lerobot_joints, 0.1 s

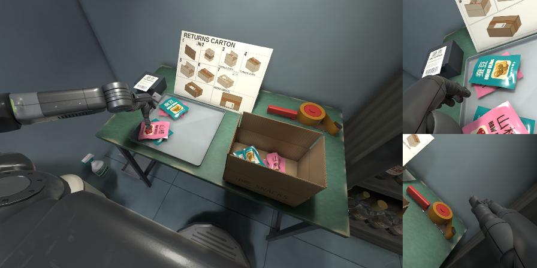R joints 33 99 -36 125 71 -32 29, 426 -361 1042, 27 7 -96, 93 25 28, 30, tips 56 104 75, 27 144 97, 4 154 102, -17 145 98, -40 123 85. L joints 51 81 -71 117 38 -57 77, 423 399 876, 3 -6 -100, -92 -39 0, 94, tips 15 8 124, 21 -102 126, 4 -101 125, -12 -102 122, -28 -101 104. Torso joints 318. Base. Head 22 53. Camera 70 28 1400, 54 23 -81, 38 -92 -1
{"right_j1.pos": 33.1, "right_j2.pos": 98.7, "right_j3.pos": -36.3, "right_j4.pos": 125.0, "right_j5.pos": 70.9, "right_j6.pos": -31.9, "right_j7.pos": 28.6, "right_grip.pos": 31, "right_thumb_x.pos": 55.7, "right_thumb_y.pos": 103.7, "right_thumb_z.pos": 74.7, "right_index_x.pos": 26.5, "right_index_y.pos": 143.9, "right_index_z.pos": 96.8, "right_middle_x.pos": 4.3, "right_middle_y.pos": 153.6, "right_middle_z.pos": 102.0, "right_ring_x.pos": -17.4, "right_ring_y.pos": 144.8, "right_ring_z.pos": 97.6, "right_little_x.pos": -39.6, "right_little_y.pos": 122.5, "right_little_z.pos": 84.9, "left_j1.pos": 50.8, "left_j2.pos": 81.0, "left_j3.pos": -70.9, "left_j4.pos": 117.1, "left_j5.pos": 38.3, "left_j6.pos": -56.7, "left_j7.pos": 77.5, "left_grip.pos": 98, "left_thumb_x.pos": 14.9, "left_thumb_y.pos": 7.6, "left_thumb_z.pos": 124.4, "left_index_x.pos": 21.0, "left_index_y.pos": -101.6, "left_index_z.pos": 125.6, "left_middle_x.pos": 3.7, "left_middle_y.pos": -101.4, "left_middle_z.pos": 125.3, "left_ring_x.pos": -12.4, "left_ring_y.pos": -102.0, "left_ring_z.pos": 121.5, "left_little_x.pos": -27.6, "left_little_y.pos": -100.6, "left_little_z.pos": 103.8, "t1.pos": 318.0, "forward.pos": 0.0, "left.pos": 0.0, "turn_left.pos": 0.0, "pan.pos": 22.4, "tilt.pos": 53.0}

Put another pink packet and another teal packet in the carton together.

{"right_j1.pos": 33.1, "right_j2.pos": 98.7, "right_j3.pos": -36.3, "right_j4.pos": 125.0, "right_j5.pos": 70.9, "right_j6.pos": -31.9, "right_j7.pos": 28.6, "right_grip.pos": 31, "right_thumb_x.pos": 55.8, "right_thumb_y.pos": 103.7, "right_thumb_z.pos": 74.7, "right_index_x.pos": 26.5, "right_index_y.pos": 143.8, "right_index_z.pos": 96.8, "right_middle_x.pos": 4.3, "right_middle_y.pos": 153.6, "right_middle_z.pos": 102.0, "right_ring_x.pos": -17.4, "right_ring_y.pos": 144.9, "right_ring_z.pos": 97.5, "right_little_x.pos": -39.6, "right_little_y.pos": 122.6, "right_little_z.pos": 84.9, "left_j1.pos": 49.9, "left_j2.pos": 81.3, "left_j3.pos": -71.0, "left_j4.pos": 116.3, "left_j5.pos": 37.0, "left_j6.pos": -56.2, "left_j7.pos": 79.7, "left_grip.pos": 98, "left_thumb_x.pos": 15.0, "left_thumb_y.pos": 7.2, "left_thumb_z.pos": 124.6, "left_index_x.pos": 20.9, "left_index_y.pos": -101.6, "left_index_z.pos": 125.7, "left_middle_x.pos": 3.8, "left_middle_y.pos": -101.8, "left_middle_z.pos": 125.2, "left_ring_x.pos": -12.4, "left_ring_y.pos": -102.2, "left_ring_z.pos": 121.5, "left_little_x.pos": -27.5, "left_little_y.pos": -100.6, "left_little_z.pos": 103.7, "t1.pos": 318.0, "forward.pos": -0.1, "left.pos": -0.1, "turn_left.pos": 0.0, "pan.pos": 22.4, "tilt.pos": 52.9}
